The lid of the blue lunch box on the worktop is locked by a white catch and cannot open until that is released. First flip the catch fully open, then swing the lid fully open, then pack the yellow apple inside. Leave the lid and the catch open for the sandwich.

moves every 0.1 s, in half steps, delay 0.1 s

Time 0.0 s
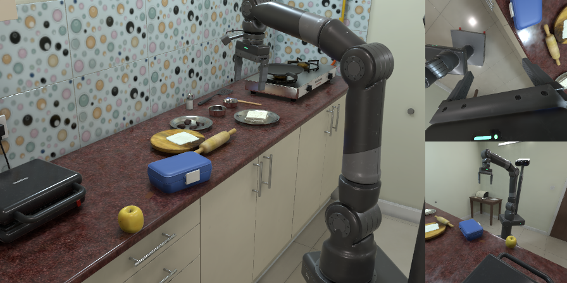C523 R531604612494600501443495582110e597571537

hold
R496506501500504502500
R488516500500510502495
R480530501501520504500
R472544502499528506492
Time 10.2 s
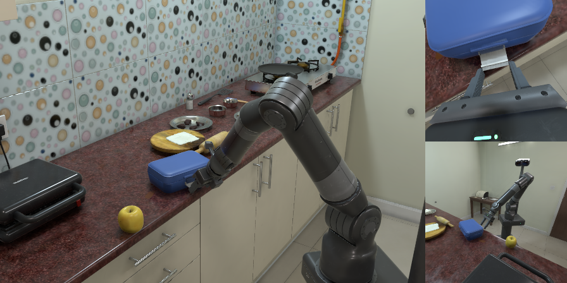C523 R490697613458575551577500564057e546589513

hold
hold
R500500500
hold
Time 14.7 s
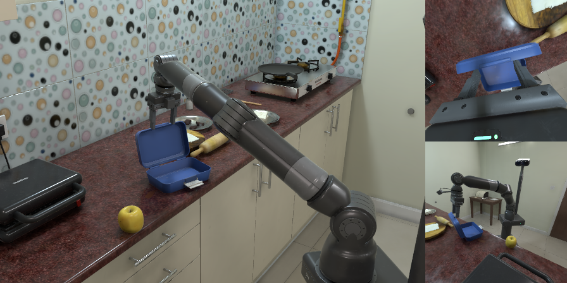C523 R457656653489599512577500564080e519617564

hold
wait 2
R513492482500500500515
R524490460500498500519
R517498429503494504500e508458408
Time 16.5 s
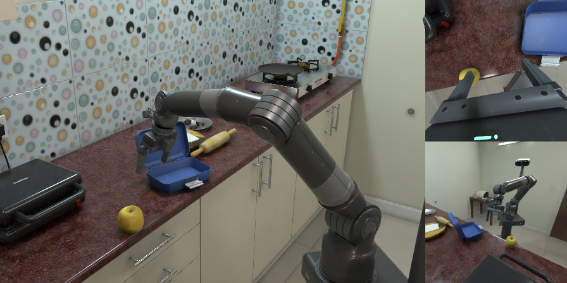C523 R454667585470595513555506583107e541594506

R490522392503486508503
R486528395501486506500
R484534407501486506500
R481540444
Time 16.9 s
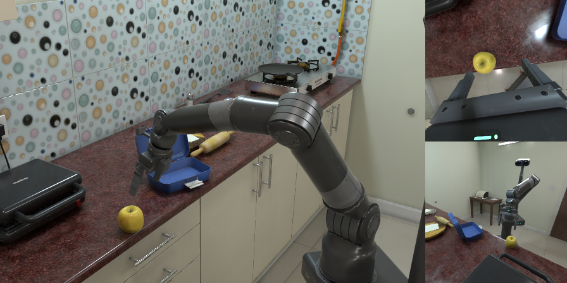C523 R451672561464593512546507589107e550592495

R483540480500498502500
R490526498
hold
hold
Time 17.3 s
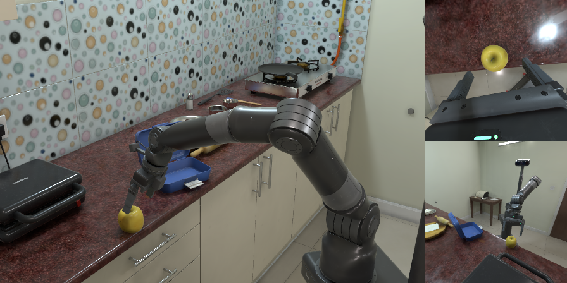C523 R448680554462592511543507590110e548594492

hold
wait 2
R490520502
R482540501500498500493
R476554502
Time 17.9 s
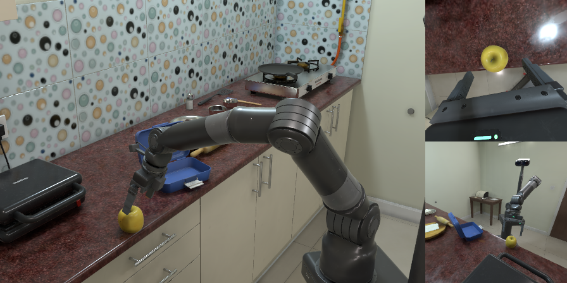C523 R447681554462592511543507590110e547595492

R474556504500500500485
R478550503500500500500
R484538504
R492520501
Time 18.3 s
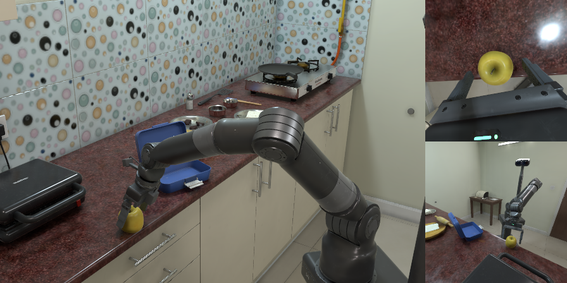C523 R442693554462592510542507591104e539600493

hold
hold
R500500500500500500474
hold
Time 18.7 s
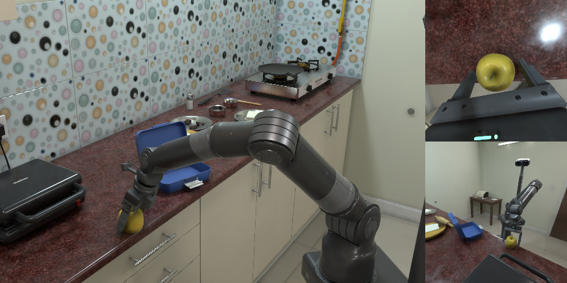C523 R441696555462592510542507591095e538602494

hold
hold
hold
hold
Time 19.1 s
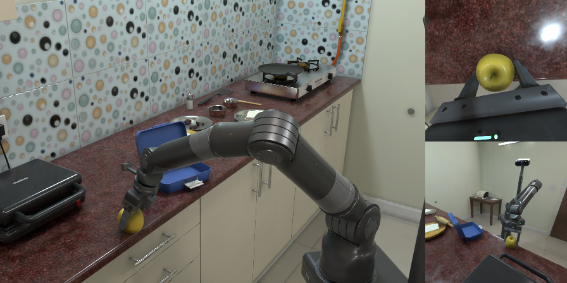C523 R441696555462592510542507591073e537602494

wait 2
R500476500
R500450500
R501424508
R507408519500504502500
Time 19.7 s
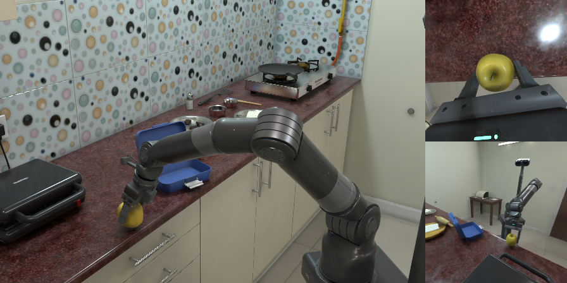C523 R441689555462592510542507591073e539600493

R520422550500510502500
R530450578500514500500e503488520
R537476600500518498500
R540492601500518500500
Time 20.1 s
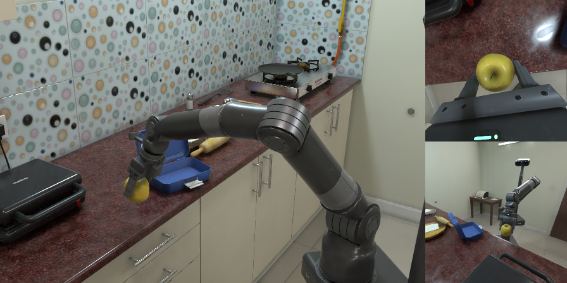C523 R446675568462592514549507587073e543596496

R542498603500518500500
R542496603500520500500
R540496603502520500500
R540498603502518500500
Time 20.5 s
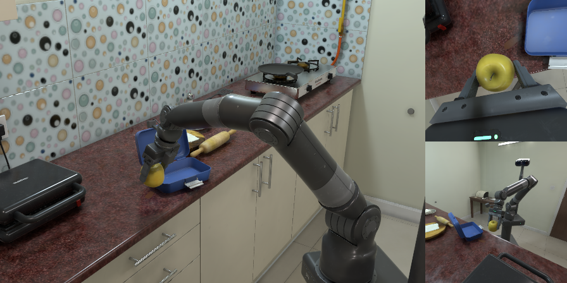C523 R455674590465592519561507579073e540595505

R542498603500518500500
R542498603500520502500
R540498601502520502500
R540498601502518500500
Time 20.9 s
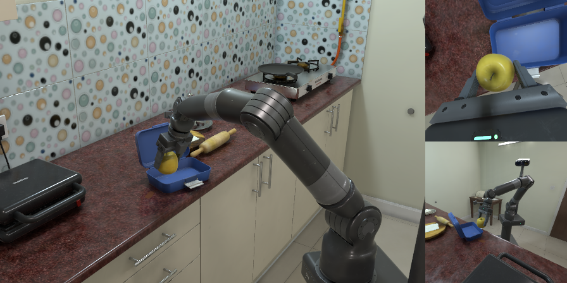C523 R464674613467591524572507569073e536595515

R537510600500518500500
R530524591500516500500
R515534556
R502538524e476520516
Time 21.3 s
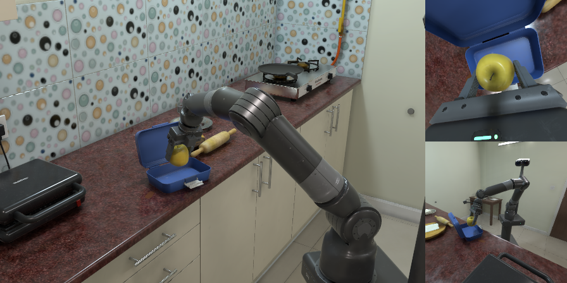C523 R471678633471592527579507560073e529599527

R497524507e486514502
R498508500500502500500
hold
hold
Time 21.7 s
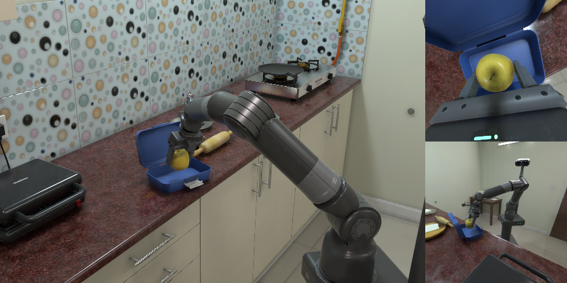C523 R471682635471592528580507560073e526602529

R502514500
R502534500
R502546502
R502548502
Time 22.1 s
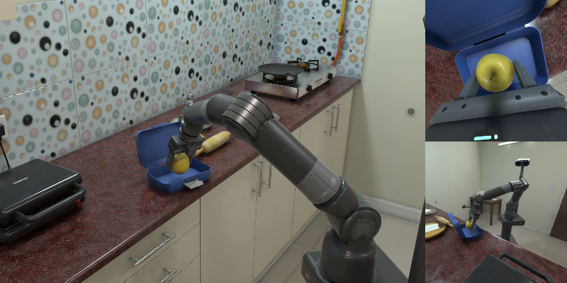C523 R471687635471592528580507560073e525603529

R502538502
R500526500500500500520
R500510500
R500502498
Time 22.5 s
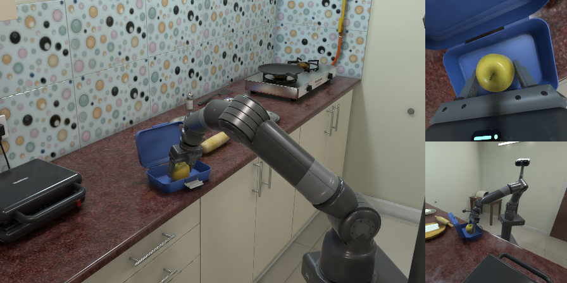C523 R471695635471592528580507560073e523605531

hold
hold
hold
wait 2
R505482495
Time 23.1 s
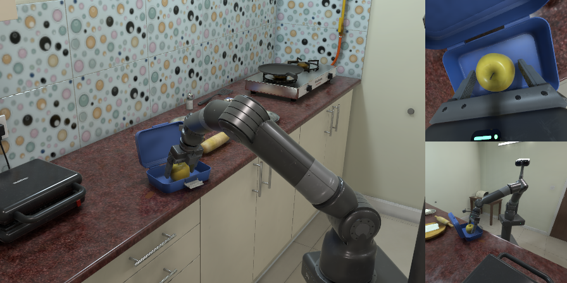C523 R471695635471592528580507560093e523605531

R512462488500500500506
R520440483
R525424478500500500511
R528414473
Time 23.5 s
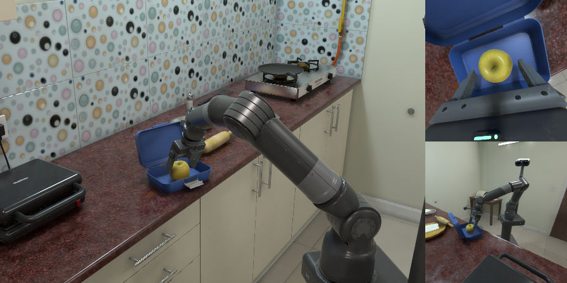C523 R474687633471591528580507560093e527601528

R528414473500500500508
R526414474
R525418476
R519438481
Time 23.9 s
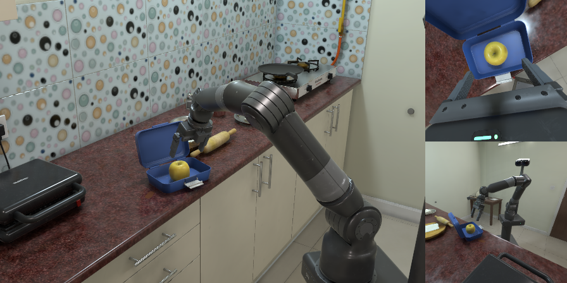C523 R480668627471591528580507560108e538593521

R514460488
R507480495
hold
R500500500
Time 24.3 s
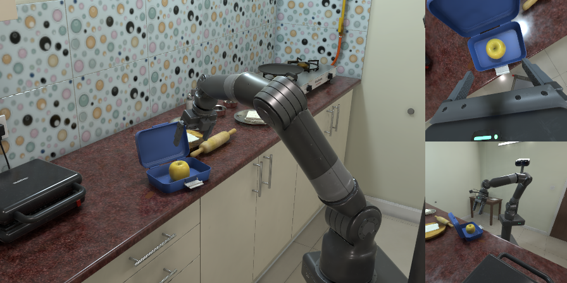C523 R483659624471591528580507560108e543589517

hold
hold
hold
hold
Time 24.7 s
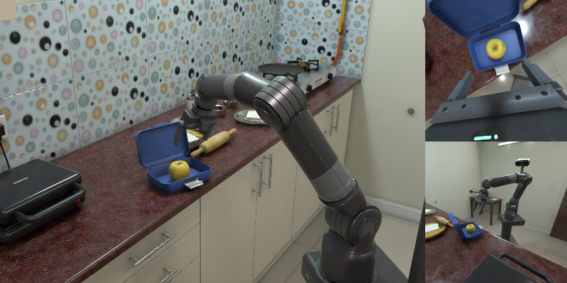C523 R483659624471591528580507560108e543589517

hold
hold
hold
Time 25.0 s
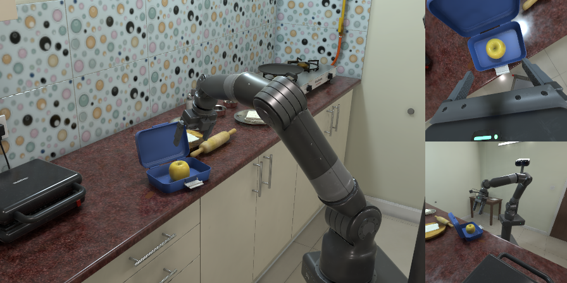C523 R483659624471591528580507560108e543589517

hold
R500498500
done
